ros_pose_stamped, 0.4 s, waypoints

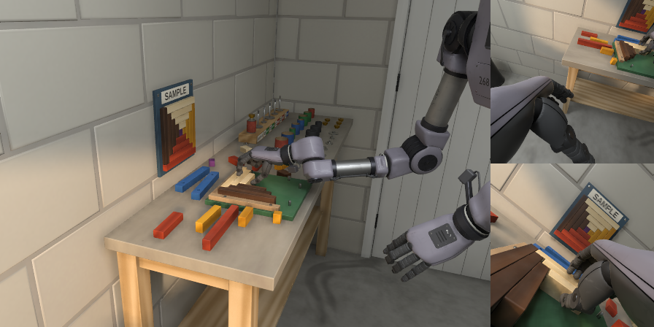R 560 -407 890, 49 -22 -85, 79 -30 53, 35, tips 15 21 124, 23 72 125, 5 71 125, -11 40 63, -27 38 56. L 236 68 930, -19 -63 -75, -96 -5 28, 96, tips 15 12 123, 26 -105 124, 5 -106 125, -16 -106 122, -40 -102 103. Base. Camera 644 770 1387, -6 -93 -36, -100 6 2
right_pose: {position: {x: 0.5598, y: -0.4067, z: 0.8904}, orientation: {x: 0.794, y: 0.541, z: 0.146, w: 0.236}}
right_gripper: {position: 0.0354}
right_thumb: {thumb_x: 0.0147, thumb_y: 0.0214, thumb_z: 0.1245}
right_index: {index_x: 0.0228, index_y: 0.0723, index_z: 0.1253}
right_middle: {middle_x: 0.0050, middle_y: 0.0714, middle_z: 0.1254}
right_ring: {ring_x: -0.0114, ring_y: 0.0402, ring_z: 0.0630}
right_little: {little_x: -0.0271, little_y: 0.0377, little_z: 0.0564}
left_pose: {position: {x: 0.2364, y: 0.0681, z: 0.9295}, orientation: {x: 0.712, y: -0.607, z: 0.144, w: 0.323}}
left_gripper: {position: 0.0960}
left_thumb: {thumb_x: 0.0150, thumb_y: 0.0120, thumb_z: 0.1231}
left_index: {index_x: 0.0259, index_y: -0.1054, index_z: 0.1244}
left_middle: {middle_x: 0.0050, middle_y: -0.1062, middle_z: 0.1253}
left_ring: {ring_x: -0.0161, ring_y: -0.1063, ring_z: 0.1217}
left_little: {little_x: -0.0397, little_y: -0.1020, little_z: 0.1032}
base: {forward: 0.0000, left: 0.0000, turn_left: 0.000}

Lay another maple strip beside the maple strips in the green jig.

right_pose: {position: {x: 0.5621, y: -0.4074, z: 0.8900}, orientation: {x: 0.793, y: 0.540, z: 0.149, w: 0.241}}
right_gripper: {position: 0.0355}
right_thumb: {thumb_x: 0.0149, thumb_y: 0.0220, thumb_z: 0.1238}
right_index: {index_x: 0.0227, index_y: 0.0732, index_z: 0.1253}
right_middle: {middle_x: 0.0050, middle_y: 0.0736, middle_z: 0.1255}
right_ring: {ring_x: -0.0115, ring_y: 0.0398, ring_z: 0.0653}
right_little: {little_x: -0.0271, little_y: 0.0377, little_z: 0.0594}
left_pose: {position: {x: 0.2364, y: 0.0682, z: 0.9296}, orientation: {x: 0.712, y: -0.607, z: 0.144, w: 0.323}}
base: {forward: -0.0001, left: 0.0000, turn_left: 0.000}
